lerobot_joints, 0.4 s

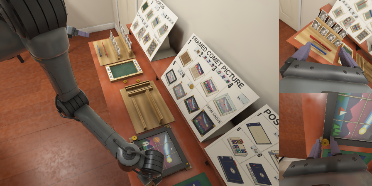R joints -3 -9 85 95 -29 -85 40, 85 -567 36, -1 0 -100, 99 -12 -1, 31. L joints -38 32 8 115 -18 -12 -128, 394 327 172, 80 -26 -53, -8 -94 34, 94. Torso joints 606. Base. Camera -54 -654 807, 44 45 -78, 71 -70 -1
{"right_j1.pos": -3.4, "right_j2.pos": -9.1, "right_j3.pos": 85.2, "right_j4.pos": 95.1, "right_j5.pos": -28.8, "right_j6.pos": -85.3, "right_j7.pos": 40.5, "right_grip.pos": 33, "left_j1.pos": -37.8, "left_j2.pos": 32.4, "left_j3.pos": 7.5, "left_j4.pos": 115.1, "left_j5.pos": -18.4, "left_j6.pos": -12.3, "left_j7.pos": -127.6, "left_grip.pos": 100, "t1.pos": 606.2, "forward.pos": 0.0, "left.pos": 0.0, "turn_left.pos": 0.0}

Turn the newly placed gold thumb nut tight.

{"right_j1.pos": -5.9, "right_j2.pos": -5.1, "right_j3.pos": 86.5, "right_j4.pos": 91.5, "right_j5.pos": -54.5, "right_j6.pos": -83.4, "right_j7.pos": 14.0, "right_grip.pos": 33, "left_j1.pos": -37.9, "left_j2.pos": 32.3, "left_j3.pos": 7.5, "left_j4.pos": 115.1, "left_j5.pos": -18.4, "left_j6.pos": -12.3, "left_j7.pos": -127.7, "left_grip.pos": 100, "t1.pos": 606.5, "forward.pos": -0.1, "left.pos": 0.0, "turn_left.pos": 0.0}
